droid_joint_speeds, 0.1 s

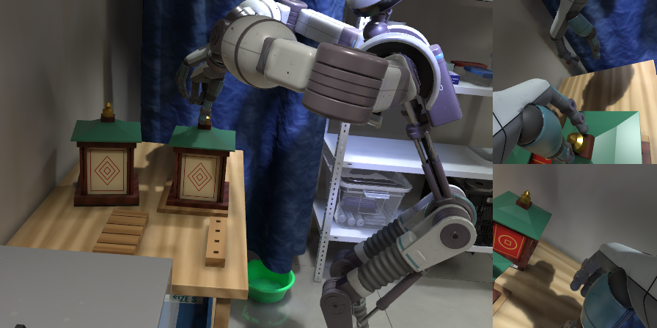R joints 133 31 -95 119 66 -75 75, 652 69 1061, 0 0 -100, 95 32 0, 52, tips 21 22 153, 30 94 155, 6 94 154. L joints -2 98 39 136 88 -53 19, 541 275 1055, 2 -1 -100, -81 58 -2, 2, tips 2 -42 154, 41 -73 155, 9 -55 87. Torso joints 407. Base. Camera 80 1475 1410, 25 -90 -35, -95 -30 10

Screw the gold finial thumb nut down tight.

[0.00, 0.00, 0.00, 0.00, 0.00, 0.00, 0.00, 0.56, 0.000, 0.000, 0.000, 0.000, 0.000, 0.000, 0.000, 0.000, 0.000, 0.00, 0.00, 0.00, 0.00, 0.00, 0.00, 0.00, 0.91, 0.067, 0.043, -0.001, -0.057, -0.039, -0.001, 0.000, 0.000, 0.000, 0.000, 0.000, 0.000, 0.00]
